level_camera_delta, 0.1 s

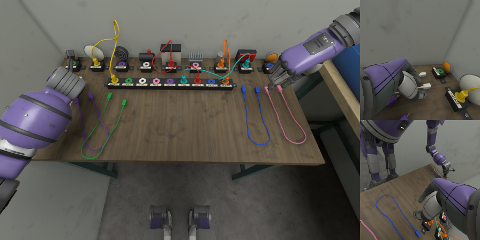R 272 317 276, -2 100 9, -96 1 -27, 14, tips 15 26 124, 15 68 125, 7 43 74, -10 40 66. L -409 444 414, 0 75 67, 100 -1 1, 14, tips 15 -26 125, 15 -67 125, 7 -43 74, -10 -40 66. Base. Head 0 62. Camera 482, 0 88 47, 100 0 0

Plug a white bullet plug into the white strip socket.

R500500500500500500499t500499500i500501500m500500500r500500499 L499501500500500500499t500500500i500500500m500500499r500500499 B500500500
